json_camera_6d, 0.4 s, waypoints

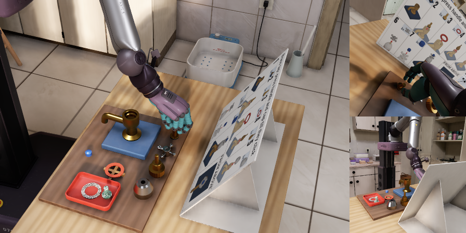R -1 28 1281, -2 73 68, 95 23 -21, 21, tips 15 29 124, 24 65 125, 7 65 125, -10 40 66, -21 39 59. Camera 946, 2 -73 -68
{"arm": {"position": [-0.001, 0.028, 1.281], "rotation": [0.308, -0.640, 0.704, 0.951, 0.225, -0.211], "gripper": 0.021, "thumb": [0.015, 0.029, 0.124], "index": [0.024, 0.065, 0.125], "middle": [0.007, 0.065, 0.125], "ring": [-0.010, 0.040, 0.066], "little": [-0.021, 0.039, 0.059]}}

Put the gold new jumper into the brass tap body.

{"arm": {"position": [-0.001, 0.035, 1.288], "rotation": [0.306, -0.640, 0.705, 0.952, 0.224, -0.210], "gripper": 0.021, "thumb": [0.015, 0.029, 0.125], "index": [0.023, 0.065, 0.125], "middle": [0.007, 0.065, 0.125], "ring": [-0.010, 0.040, 0.065], "little": [-0.021, 0.039, 0.059]}}
